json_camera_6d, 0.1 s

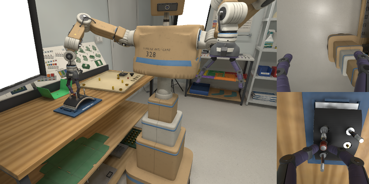R -421 1 1040, -4 94 34, 90 18 -40, 19, tips 0 -17 145, 0 18 146. L 306 -38 605, 2 92 38, -89 -16 42, 126, tips 0 75 146, 0 -74 147. Base. Camera 485, -2 -93 -38
{"right": {"position": [-0.421, 0.001, 1.040], "rotation": [0.442, -0.284, 0.851, 0.896, 0.184, -0.404], "gripper": 0.019, "thumb": [0.000, -0.017, 0.145], "index": [0.000, 0.018, 0.146]}, "left": {"position": [0.306, -0.038, 0.605], "rotation": [-0.447, 0.349, -0.824, -0.894, -0.155, 0.419], "gripper": 0.126, "thumb": [0.000, 0.075, 0.146], "index": [0.000, -0.074, 0.147]}, "base": [0.000, 0.000, 0.000]}

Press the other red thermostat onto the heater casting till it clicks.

{"right": {"position": [-0.420, -0.027, 1.030], "rotation": [0.442, -0.285, 0.850, 0.896, 0.185, -0.404], "gripper": 0.022, "thumb": [0.000, -0.020, 0.146], "index": [0.000, 0.019, 0.147]}, "left": {"position": [0.306, -0.038, 0.605], "rotation": [-0.447, 0.349, -0.824, -0.894, -0.155, 0.419], "gripper": 0.126, "thumb": [0.000, 0.075, 0.146], "index": [0.000, -0.074, 0.147]}, "base": [0.000, 0.000, 0.000]}
